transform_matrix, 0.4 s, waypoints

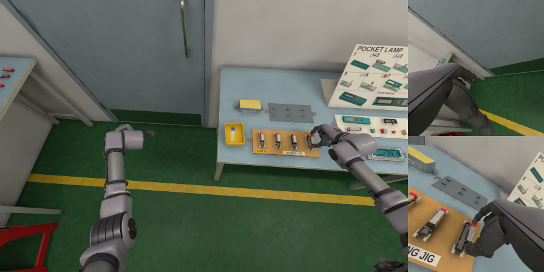R 394 -616 861, 5 11 -99, 90 -43 0, 31, tips 15 14 125, 23 75 126, 5 45 67, -12 41 59, -27 39 54. L 663 219 833, 3 20 -98, -93 -34 -10, 96, tips 15 12 123, 26 -105 124, 5 -106 125, -16 -106 122, -40 -102 103. Base. Camera 218 -17 1644, 40 -12 -91, -29 -96 0
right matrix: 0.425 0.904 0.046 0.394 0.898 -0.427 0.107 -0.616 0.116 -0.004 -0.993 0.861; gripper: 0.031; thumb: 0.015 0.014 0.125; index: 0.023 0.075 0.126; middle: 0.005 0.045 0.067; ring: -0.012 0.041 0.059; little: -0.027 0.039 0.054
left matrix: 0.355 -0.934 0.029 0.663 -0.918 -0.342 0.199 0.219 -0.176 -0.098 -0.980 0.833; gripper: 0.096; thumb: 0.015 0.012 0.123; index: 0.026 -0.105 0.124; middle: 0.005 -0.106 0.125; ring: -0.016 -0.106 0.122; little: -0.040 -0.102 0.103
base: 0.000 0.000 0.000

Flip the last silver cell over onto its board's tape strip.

right matrix: 0.462 0.887 -0.008 0.395 0.886 -0.463 -0.027 -0.613 -0.028 0.005 -1.000 0.864; gripper: 0.015; thumb: 0.016 0.021 0.124; index: 0.023 0.068 0.125; ring: -0.011 0.041 0.059
left matrix: 0.355 -0.934 0.029 0.663 -0.918 -0.342 0.199 0.219 -0.176 -0.098 -0.980 0.834
